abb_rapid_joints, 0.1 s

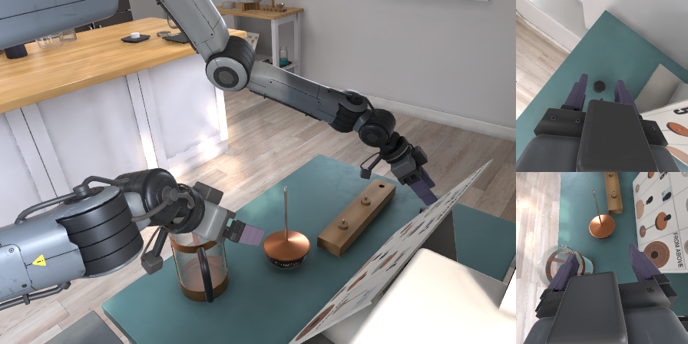R joints 1 29 -50 116 -37 -39 25, 276 56 214, 19 68 -70, 97 -26 0, 94. L joints 14 20 4 54 -18 -27 18, 598 457 82, 65 7 -76, 10 -99 0, 52. Torso joints 649. Base. Camera 528 -390 636, -34 77 -53, 93 37 -6
T_ROB_R: MoveAbsJ [1.2,29.3,-50.2,116.4,-37.2,-38.6,24.9], vmax, fine, tool0;
T_ROB_R: g_MoveTo 94.0;
T_ROB_L: MoveAbsJ [13.9,20.1,4.3,54.1,-17.8,-26.6,17.6], vmax, fine, tool0;
T_ROB_L: g_MoveTo 52.0;
Set_torso [648.9];
Set_base [0.0,0.0,0.0];

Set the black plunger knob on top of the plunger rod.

T_ROB_R: MoveAbsJ [1.2,29.3,-50.2,116.2,-37.2,-38.5,24.9], vmax, fine, tool0;
T_ROB_L: MoveAbsJ [15.0,19.2,4.0,51.6,-15.6,-25.9,17.5], vmax, fine, tool0;
Set_base [0.0,0.1,0.0];
